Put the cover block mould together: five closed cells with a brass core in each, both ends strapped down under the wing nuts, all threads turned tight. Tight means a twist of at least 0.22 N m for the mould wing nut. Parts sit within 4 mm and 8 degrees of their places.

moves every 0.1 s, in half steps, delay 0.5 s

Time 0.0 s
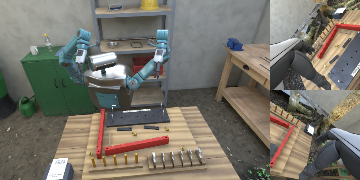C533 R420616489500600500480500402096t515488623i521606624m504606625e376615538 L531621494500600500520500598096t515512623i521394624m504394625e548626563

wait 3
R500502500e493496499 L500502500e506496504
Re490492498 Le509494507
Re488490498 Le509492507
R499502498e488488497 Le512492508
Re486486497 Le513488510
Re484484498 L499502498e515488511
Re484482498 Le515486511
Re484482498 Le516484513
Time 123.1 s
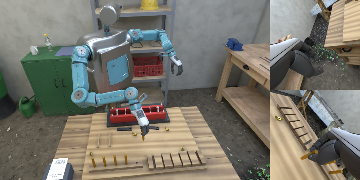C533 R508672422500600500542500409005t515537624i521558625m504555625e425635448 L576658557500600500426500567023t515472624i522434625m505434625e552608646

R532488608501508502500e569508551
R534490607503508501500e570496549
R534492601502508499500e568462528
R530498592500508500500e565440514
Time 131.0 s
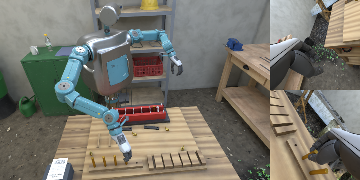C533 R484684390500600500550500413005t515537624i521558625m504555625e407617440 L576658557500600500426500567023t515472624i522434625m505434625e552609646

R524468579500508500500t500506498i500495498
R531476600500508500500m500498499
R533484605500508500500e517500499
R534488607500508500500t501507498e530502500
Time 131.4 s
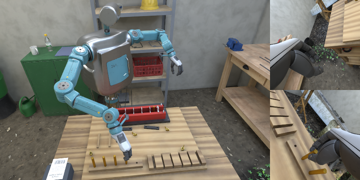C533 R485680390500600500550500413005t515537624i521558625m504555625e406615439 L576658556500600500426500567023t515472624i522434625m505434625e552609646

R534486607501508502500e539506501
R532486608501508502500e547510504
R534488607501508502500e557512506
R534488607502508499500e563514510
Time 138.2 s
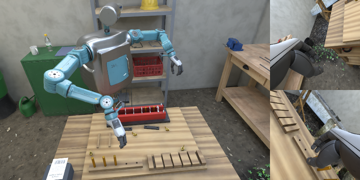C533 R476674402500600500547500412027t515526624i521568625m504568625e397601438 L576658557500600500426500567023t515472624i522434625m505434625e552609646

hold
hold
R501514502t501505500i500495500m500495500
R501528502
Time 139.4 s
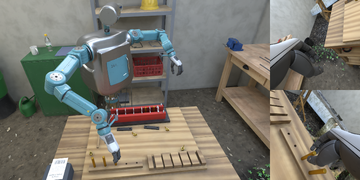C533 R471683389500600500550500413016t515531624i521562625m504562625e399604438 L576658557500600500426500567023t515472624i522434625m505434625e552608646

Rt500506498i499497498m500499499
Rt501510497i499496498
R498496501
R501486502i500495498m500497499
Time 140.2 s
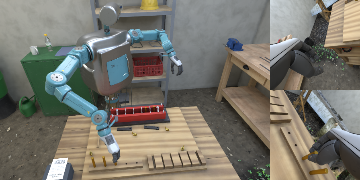C533 R471684389500600500550500413005t515535624i521555626m504555625e399604438 L576658557500600500426500567023t515472624i522434625m505434625e552608646

R531478600500508500500e502488499
R533484605500508500500e518492497
R533486605501508502500e526494495
R532488606503508501500e537500495
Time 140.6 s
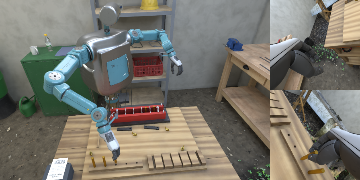C533 R471679390500600500550500413004t515536624i522555626m503555626e397602439 L576658556500600500426500567023t515472624i522434625m505434625e552608646

R534488607502508499500e548500495
R534488607502508499500e557500496
R534486607500508500500e568498497
R532486608501508502500e579502502
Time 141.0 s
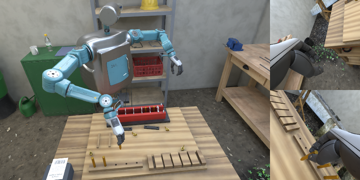C533 R478673412500600499545499410004t515536624i522555626m503555626e398600438 L576658557500600500426500567023t515472624i522434625m505434625e552608646

R532486606501510502500e587502507
R532488606500510500500e594504512
R534490607500508500500e603506522
R534490607503508501500e601510529
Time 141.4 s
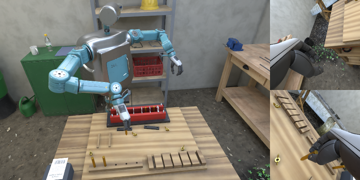C533 R484671432500600500540500408004t515536624i522555626m503555626e406600437 L576658557500600500426500567023t515472624i522434625m505434625e552609646

R532494602503508501500e598510537
R528500592500508500500e597494544
R521504569e575488540
R514504544500502500500e546486526
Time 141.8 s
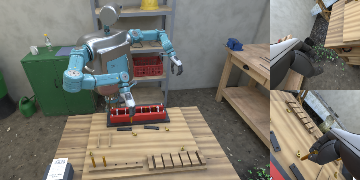C533 R491668454500600499533499406004t515536624i522555626m503555626e424600438 L576658557500600500426500567023t515472624i522434625m505434625e552609646

R507504521e524490516
hold
hold
hold
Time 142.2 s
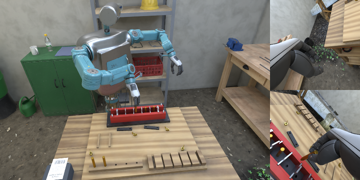C533 R498667476500600500528500404004t515536624i522555626m503555626e446601446 L576658557500600500426500567023t515472624i522434625m505434625e552609646

hold
R498520501496500502500
R499542503492500501500
R501558502
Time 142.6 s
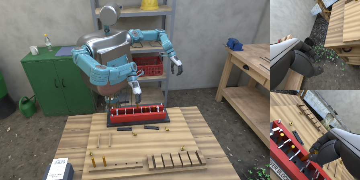C533 R500667482500600500527500404004t515536624i522555626m503555626e452599450 L576658556500600500426500567023t515472624i522434625m505434625e552609646

R502562499
R500550500
R497532499
R500518500e504506505
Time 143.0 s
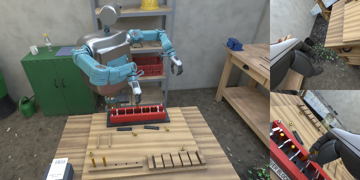C533 R500669482500600499527499404004t515536624i522555626m503555626e453600450 L576658557500600500426500567023t515472624i522434625m505434625e552608646

R500514500
Rm501497498
hold
hold
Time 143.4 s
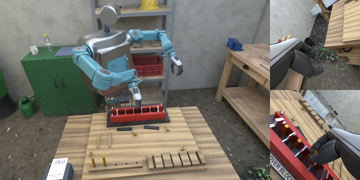C533 R500681482499600496527497404004t515536624i522555626m503555626e455608452 L576658556500600500426500567023t515472624i522434625m505434625e552609646

hold
hold
hold
hold
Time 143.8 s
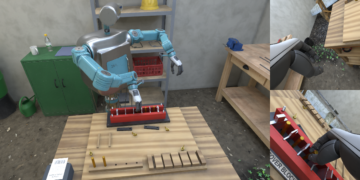C533 R500684482499600496527497404004t515536624i522555626m504555625e455609453 L576658557500600500426500567023t515472624i522434625m505434625e552609646

R500506500
R500510500
R500508500
R500504500498500501500
hold
R500500500
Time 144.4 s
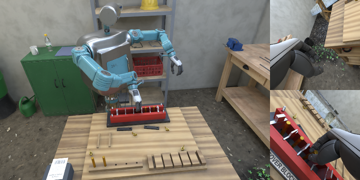C533 R500684482500600496527497404004t515536624i522555626m504555625e455610453 L576658557500600500426500567023t515472624i522434625m505434625e552609646

Rt501506499i499496499
Rt500502500i500499500m500499500
R500498500t500499500i500501500m500501500
Ri500501500m500502500
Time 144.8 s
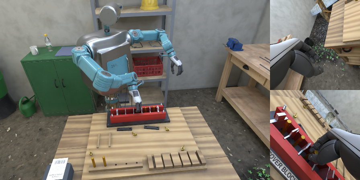C533 R500685482499600496527496404004t515536624i522555626m504555625e456610453 L576658557500600500426500567023t515472624i522434625m505434625e552609646

Rt500498500i500502500m500502500
Rt500498500i500503500m500502500
R500496500t500495500i500507500m500506500
R499478498t500491500i500511500m500511500
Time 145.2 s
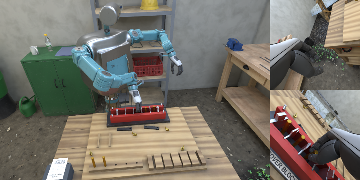C533 R500685482499600495527496404005t515535625i521555626m504555625e456610453 L576658557500600500426500567023t515472624i522434625m505434625e552609646

R497458493t500493500
R487452469502498499500
R472460438502496499500e438454455
R462476414502494499500e416456449
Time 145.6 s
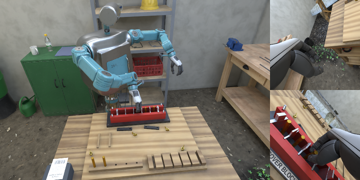C533 R500685482499600495527496404010t515533625i522558626m504558625e456610453 L576658557500600500426500567023t515472624i522434625m505434625e552609646

R456490401501492502500
R455496398501492502500
R453496398502492499500
R453498398502492499500e389480477
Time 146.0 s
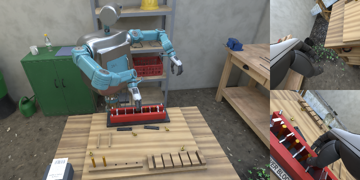C533 R499678479499600496527496404027t515526625i522568626m504568625e452606450 L576658557500600500426500567023t515472624i522434625m505434625e552609646

R454498400500492500500e395484488
R456498399500492500500e401490496
R455498398500492500500
R455498398502492499500e408510508
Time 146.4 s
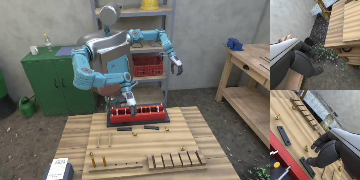C533 R489674457499600497533497406028t515525625i522569626m504569626e425598439 L576658557500600500426500567023t515472624i522434625m505434625e552609646

R455496398502492499500
R453498398500492500500
R455496398500492500500
R455496398500492500500
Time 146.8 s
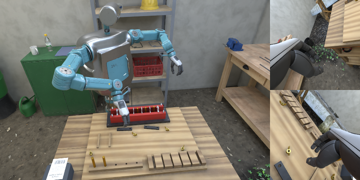C533 R480674438500600498538498408028t515525625i522569626m504569626e409596437 L576658557500600500426500567023t515472624i522434625m505434625e552608646

R456498399500492500500
R458500405500492500500
R462502416500494500500
R474514444500496500500
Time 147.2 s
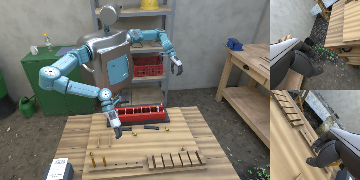C533 R470674416500600499543499410028t515525625i522569626m504569626e391597440 L576658557500600500426500567023t515472624i522434625m505434625e552608646

R487522473
R496518491
hold
hold
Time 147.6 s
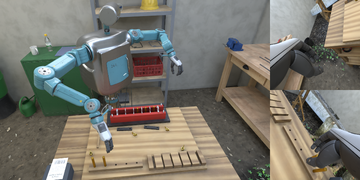C533 R460673393500600500549500413028t515525625i522569626m504569626e385598442 L576658557500600500426500567023t515472624i522434625m505434625e552608646

hold
R500514500t501507500i499493500m500494500
R500530500
R500536500t500506500i500492500m500494500
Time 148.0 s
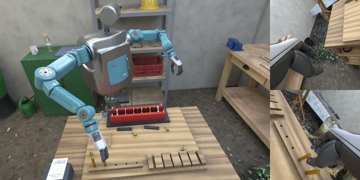C533 R457677387500600500550500414028t515525625i522569626m504569626e386599441 L576658557500600500426500567023t515472624i522434625m505434625e552608646

R500532500t500505500i500492500m500494500
R501520502t500505500i500492500m500494500
R501508502t500505500i500492499m500494500
R500502500t500501500i500496499m500494500
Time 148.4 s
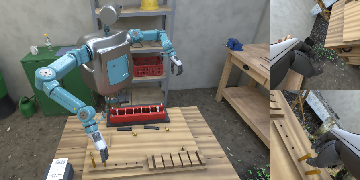C533 R457678387500600500550500414026t515527625i522567626m504567626e386599441 L576658557500600500426500567023t515472624i522434625m505434625e552608646

Rm500494500
Rt500504499i500496499m500499499
Rt501509497i499495498
Rm500500499
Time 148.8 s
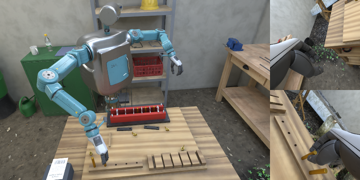C533 R457684387500600500550500413008t515534625i521557627m504558626e389601440 L576658557500600500426500567023t515472624i522434625m505434625e552608646

hold
R500494500m500498499
R501486502i500494499m500497499
R502470504
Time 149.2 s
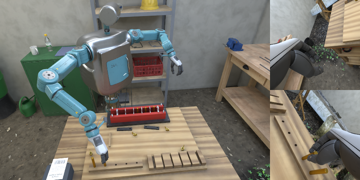C533 R457684387500600500550500414006t515533625i521554626m504554626e389601440 L576658557500600500426500567023t515472624i522434625m505434625e552608646

R505458513
R515456546500504500500i499494497
R524466579500506500500t501508498m501497498
R530478598500508500500t501509498
